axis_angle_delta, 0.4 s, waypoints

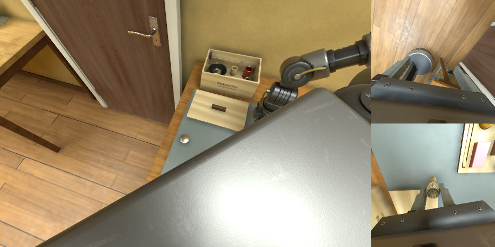R 245 -464 90, 0 0 -100, -80 60 0, 33. L 411 371 318, 0 0 -100, 84 -54 0, 110. Base. Head -30 62. Camera 106 -32 737, 41 -23 -88, -50 -87 0

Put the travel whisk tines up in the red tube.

right position: 0.0 0.0 0.5; rotation: -0.05 0.11 0.99 0.1; gripper: 0.0
left position: 0.0 0.0 0.0; rotation: 0.39 -0.29 -0.87 0.5
head: 0.3 -0.1
